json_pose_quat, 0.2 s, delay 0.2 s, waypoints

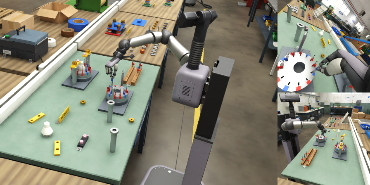R 493 52 146, -18 16 -97, 53 85 5, 0, tips 12 32 104, 14 45 106, 6 37 61, -9 34 54. Base. Camera -157 1504 1000, 27 -82 -51, -92 -37 11
{"arm": {"position": [0.493, 0.052, 0.146], "rotation": [0.109, -0.270, -0.955, -0.055], "gripper": 0.000, "thumb": [0.012, 0.032, 0.104], "index": [0.014, 0.045, 0.106], "middle": [0.006, 0.037, 0.061], "ring": [-0.009, 0.034, 0.054]}, "base": [0.000, 0.000, 0.000]}

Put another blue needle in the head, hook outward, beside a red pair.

{"arm": {"position": [0.490, 0.053, 0.140], "rotation": [0.107, -0.276, -0.954, -0.056], "thumb": [0.013, 0.034, 0.104], "index": [0.014, 0.042, 0.105], "ring": [-0.009, 0.034, 0.055]}}
